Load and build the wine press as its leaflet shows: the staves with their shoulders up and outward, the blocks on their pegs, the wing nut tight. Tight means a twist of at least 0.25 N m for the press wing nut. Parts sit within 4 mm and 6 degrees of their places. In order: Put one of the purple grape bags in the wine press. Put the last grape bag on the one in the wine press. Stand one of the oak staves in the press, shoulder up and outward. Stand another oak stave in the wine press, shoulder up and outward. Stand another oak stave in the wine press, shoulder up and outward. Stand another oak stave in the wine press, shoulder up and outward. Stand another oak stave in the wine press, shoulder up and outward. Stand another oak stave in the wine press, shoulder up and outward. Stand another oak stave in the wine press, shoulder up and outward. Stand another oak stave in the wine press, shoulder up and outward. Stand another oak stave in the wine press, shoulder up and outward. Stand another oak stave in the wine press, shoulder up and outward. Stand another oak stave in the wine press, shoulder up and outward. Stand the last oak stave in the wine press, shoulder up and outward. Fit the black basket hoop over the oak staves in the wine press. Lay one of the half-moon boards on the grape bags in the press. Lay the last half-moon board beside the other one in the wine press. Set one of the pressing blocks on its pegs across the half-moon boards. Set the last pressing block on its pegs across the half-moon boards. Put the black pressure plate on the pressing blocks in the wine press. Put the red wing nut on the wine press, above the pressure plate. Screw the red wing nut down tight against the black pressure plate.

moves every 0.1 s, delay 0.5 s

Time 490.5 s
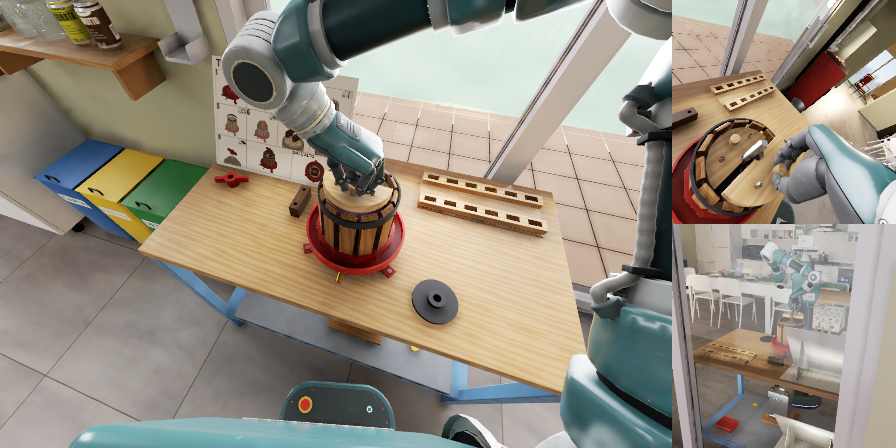C554 R505579327500600500600500493009t515534624i524558626m507558626r490543556l478542551e547499298

R499515496t500513496i498490496m499492496
R499515497
R498516497
R499516497
hold
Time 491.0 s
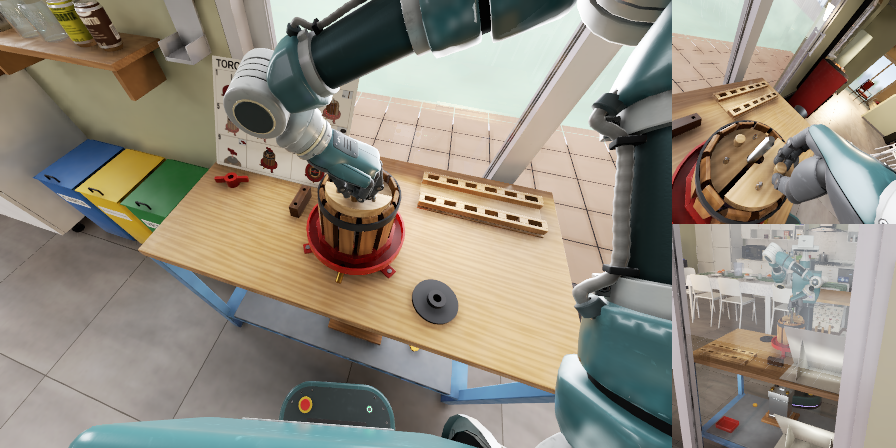C554 R505584328506600506600494496009t516534624i524559626m507558626r490543556l478542551e544500299

hold
Rt501515495i498491497m500496498
hold
R499500499e496498499
R499501498501502499500e489491495
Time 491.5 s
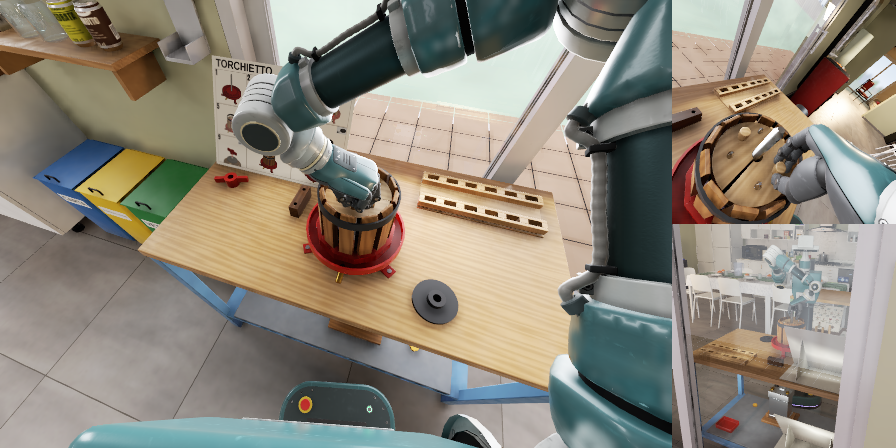C554 R506591328506600505600494496008t516533624i524559626m506555624r490543556l478542551e543503301

R499502497502504499500e483486491
R499501498
hold
hold
R500500500501502500500e492495496
R499500500502504499500t502515495m500495498e486491492
